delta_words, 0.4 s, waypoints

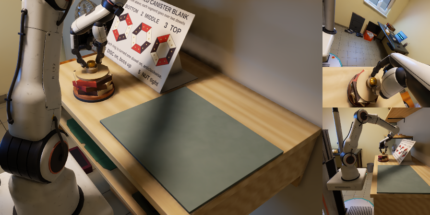R -236 536 1045, 0 100 -2, -100 0 -1, 12, tips 8 42 177, 36 87 178, 9 63 99, -14 59 89, -30 57 80. Base. Camera 661, 1 57 82, 100 -2 0

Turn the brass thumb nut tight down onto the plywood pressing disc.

R right 0 close 12t503515499i499484497m500500499r500500499l500500500 B500500500
